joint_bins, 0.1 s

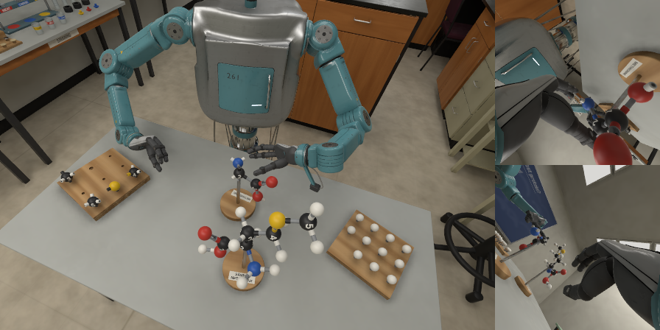R joints 8 62 -39 97 23 49 13, 441 -237 130, 71 62 -34, 7 42 91, 42, tips 15 19 124, 24 76 126, 6 76 126. L joints 47 32 -36 92 113 -87 -166, 446 66 192, 28 -93 -25, 92 19 34, 96, tips 15 11 123, 24 -105 125, 6 -105 126. Torso joints 353. Base. Camera 951 66 779, -64 -3 -77, -10 99 5

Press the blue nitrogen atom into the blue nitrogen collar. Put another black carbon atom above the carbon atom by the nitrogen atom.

122 137 133 120 132 133 129 112 128 128 128 128 128 128 128 128 128 130 125 126 124 126 127 126 255 128 128 128 128 128 128 128 128 128 128 128 128 128
